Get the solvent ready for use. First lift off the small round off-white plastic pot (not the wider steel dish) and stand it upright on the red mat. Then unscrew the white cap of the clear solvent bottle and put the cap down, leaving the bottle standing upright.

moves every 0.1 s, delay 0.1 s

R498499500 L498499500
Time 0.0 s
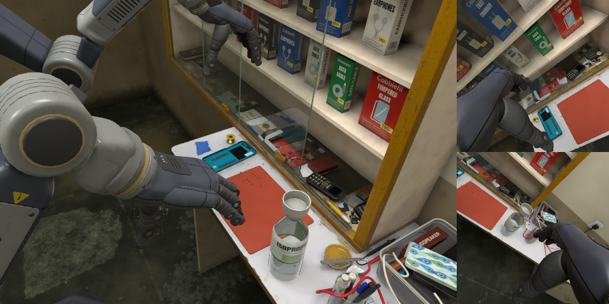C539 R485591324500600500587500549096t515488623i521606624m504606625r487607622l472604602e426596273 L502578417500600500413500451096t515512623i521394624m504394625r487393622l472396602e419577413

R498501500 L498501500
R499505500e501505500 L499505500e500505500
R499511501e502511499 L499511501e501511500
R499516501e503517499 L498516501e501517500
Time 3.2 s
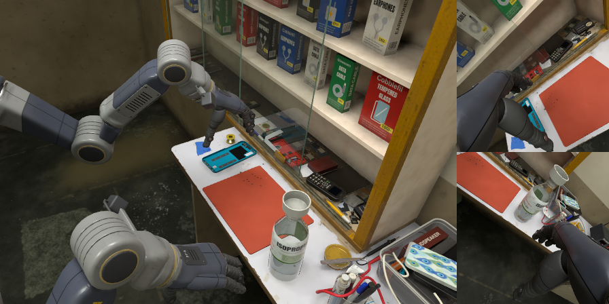C539 R488636326500600500587500549095t515492624i521601625m504602625r488602622l472602604e434641270 L500625417500600500410500456096t515512623i521394624m504394625r487393622l472396602e419626414

R522467520500502500500t500514502i500494501m500497500e556460494 L485483509500515499500
R525465521500502499500t500501500i500499500m500498500r500498500l500498501e553447489 L484481509499517500500
R525465521500502499500t500511501i500495501m500497500e547446495 L483481509499517500500
R526466522t500495499i500502499m500499500e540457509 L484481510500517500500
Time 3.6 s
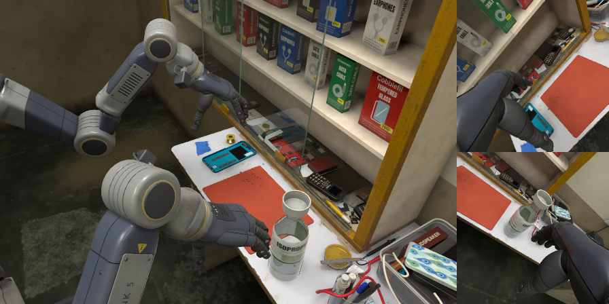C539 R500620335500600499589500546082t515500625i521595626m504598625r488598622l472598605e458623267 L493617421500600500402500481096t515512623i521394624m504394625r487393622l472396602e418625419

R528470524501502500500e534467519 L484481510500517500500
R529476524500502499500e528473522 L484481510500517500500
R528481524500502499500e523478522 L484482509500516500500
R528486523500502499500e519480523 L485483508499515500500
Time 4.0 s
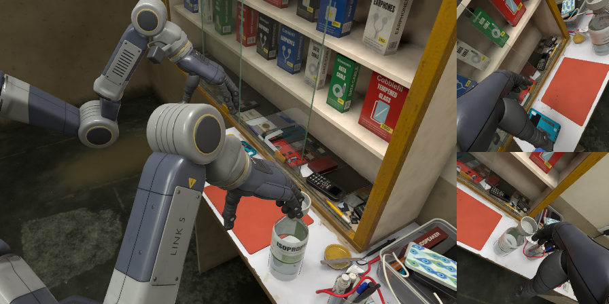C539 R513608345500600499590500544085t515497625i521597625m504597625r488598622l472598605e474606273 L487609426500600500400500507096t515512623i521394624m504394625r487393622l472396602e419622425

R527491522500502499500e515485521 L487485507499514500500
R524495520500502499500e512488521 L488487506500512500500
R521497518501502499500e509492518 L489489506500510500500
R518499516e507493515 L491490505500509501500
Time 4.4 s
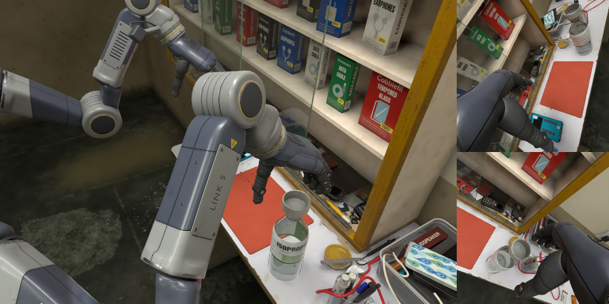C539 R525604355500600499591501541085t515497625i521597625m504597625r488598622l472598605e481599282 L482603429501600500404501527096t515512623i521394624m504394625r487393622l472396602e420617429

R515500513500501499500 L493492504500507501500e499491512
R512499510 L494494503500505500500e495494515
R506499506 L496496502500503500500e496497510
hold
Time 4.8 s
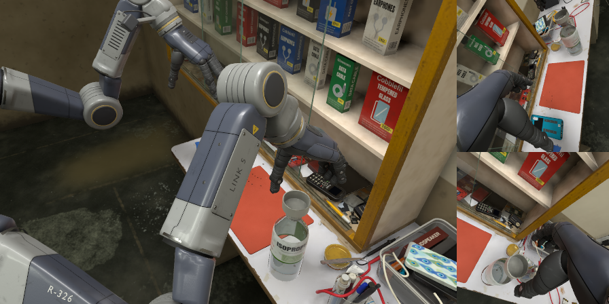C539 R531604360500600500592500540085t515497624i521597625m504597625r488598622l472598605e483596288 L479600430500600500407500536096t515512623i521394624m504394625r487393622l472396602e419614434

hold
hold
L498500500
hold
R497499500
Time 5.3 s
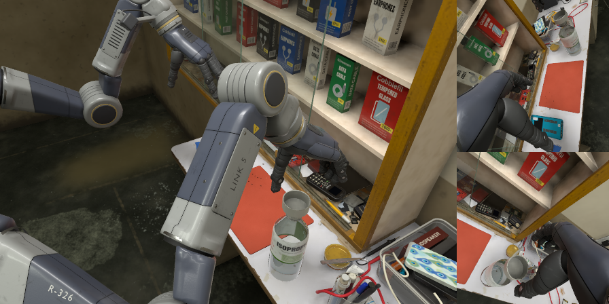C539 R532604360500600500592500540085t515497624i521597625m504597625r488598622l472598605e484596288 L479599430500600500407500537096t515512623i521394624m504394625r487393622l472396602e419614435

hold
hold
hold
R499507500t500508500i500491500m500492500r500492500l501495502
R498516499t500512500i500487500m500488500r500488500l501492503
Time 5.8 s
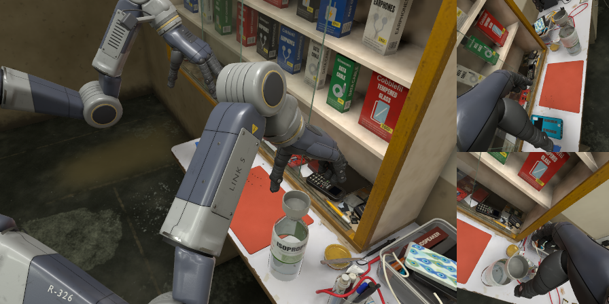C539 R531604360501600500592500540085t515497624i521597625m504597625r488598622l472598605e484596288 L479599430500600500407500537096t515512623i521394624m504394625r487393622l472396602e419614435

R498521499t500511500i500487500m500488500r500488500l500492503
R498521500t500510500i500487500m500488500r500488500l500490502
R498518500t500510500i500487500m500488500r500488500l500485501
R499515500t500510500i500495500m500489500r500489500l500487500
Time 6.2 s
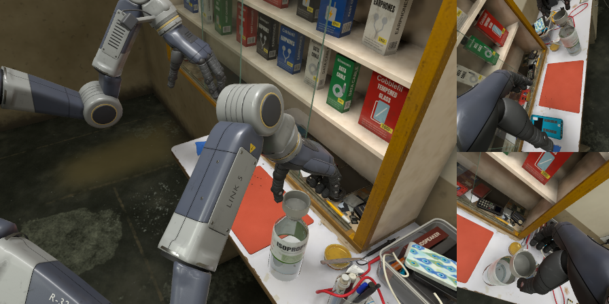C539 R531613360500600500592500540058t515509625i521582625m504583625r488584622l472589609e482602287 L479599430500600500407500537096t515512623i521394624m504394625r487393622l472396602e419614435

R499511500t500509500i500495500m500495500r500495500l500496500
R499508500t500500499i500498500m500501500r500494500l500495500
R499504500t500504499i500495499m500499499
Rt500508499i500494499m500497499
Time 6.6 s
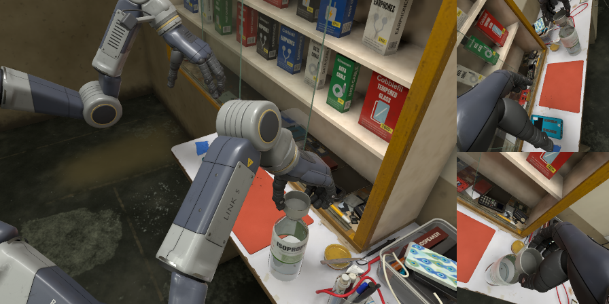C539 R531618360501600500592500540046t515515625i521575625m504576626r488574622l472577609e480605286 L479599430500600500407500537096t515512623i521394624m504394625r487393622l472396602e419614435

Rt500510499
Rt501512499i500493500m500495500r500498500l500498500
Ri499492499m500495499r500497500l500497500
R499500500m500494499l500497500
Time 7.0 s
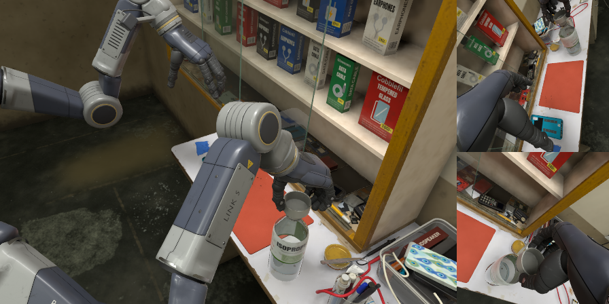C539 R531618360500600500592500540044t515516624i521574625m504576625r488570622l472573609e480606286 L479599430500600500407500537096t515512623i521394624m504394625r487393622l472396602e419614435

hold
hold
hold
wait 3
R499496500
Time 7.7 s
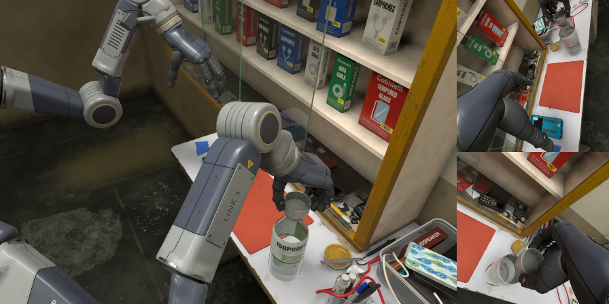C539 R531618360500600500592500540044t515515624i521573625m504575625r488568622l472570609e480606286 L479599430500600500407500537096t515512623i521394624m504394625r487393622l472396602e419614435

R499492500
R498486501
R497483502
R497488502e504490502
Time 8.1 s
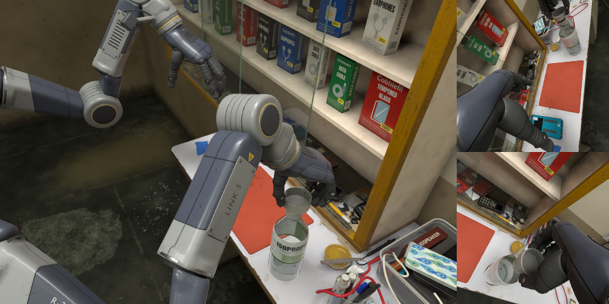C539 R531614360501600500592500540044t515515624i521573625m504575625r488568622l472570609e481604287 L479600430500600500407500537096t515512623i521394624m504394625r487393622l472396602e419614435

hold
hold
Rt499512498i500493499m501496499
R498499502
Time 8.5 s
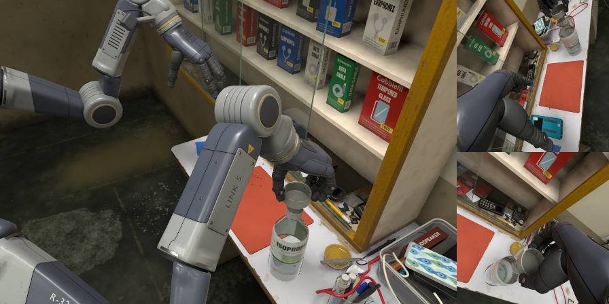C539 R531613361500600500592500540044t515515624i521573625m504575625r488568622l472570609e482601287 L479599430500600500407500537096t515512623i521394624m504394625r487393622l472396602e419614435

R494499510500497500500
R489499519500494500500
R484499528500492500500
R481501533500490500500
